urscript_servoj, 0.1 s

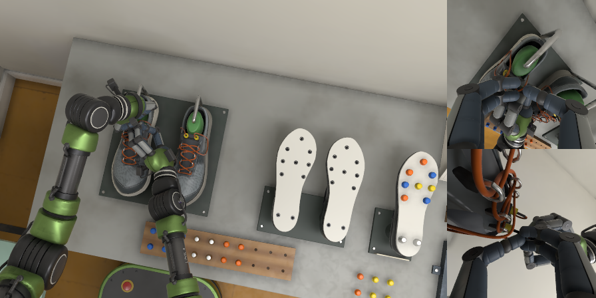R joints -24 12 65 -29 -10 -6, 682 83 146, 73 66 19, -49 32 81, 0, tips 0 -4 129, 12 6 131, -12 3 130. L joints -8 32 72 28 -75 135, 692 86 157, 0 0 -100, 61 -79 0, 4, tips 0 11 129, 12 -10 130, -12 -10 131. Torso joints 674. Base. Camera 489 -206 1452, 13 4 -99, 19 -98 -1
servoj([-0.4214, 0.2107, 1.1313, -0.5095, -0.1800, -0.1056]) # right
rq_move(255) # right
set_thumb([0.000, -0.004, 0.129]) # right
set_index([0.012, 0.006, 0.131]) # right
set_middle([-0.012, 0.003, 0.130]) # right
servoj([-0.1373, 0.5568, 1.2540, 0.4864, -1.3036, 2.3602]) # left
rq_move(248) # left
set_thumb([0.000, 0.011, 0.129]) # left
set_index([0.012, -0.010, 0.130]) # left
set_middle([-0.012, -0.010, 0.131]) # left
set_torso([0.674])
set_base([0.000, 0.000, 0.0000])

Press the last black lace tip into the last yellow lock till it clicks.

servoj([-0.4212, 0.2126, 1.1249, -0.4926, -0.1777, -0.1113]) # right
set_thumb([0.000, -0.001, 0.127]) # right
set_index([0.012, 0.003, 0.130]) # right
set_middle([-0.012, 0.001, 0.129]) # right
servoj([-0.1381, 0.5545, 1.2342, 0.4873, -1.2841, 2.3493]) # left
rq_move(246) # left
set_thumb([0.000, 0.011, 0.130]) # left
set_middle([-0.012, -0.009, 0.131]) # left
set_base([0.000, 0.000, 0.0003])
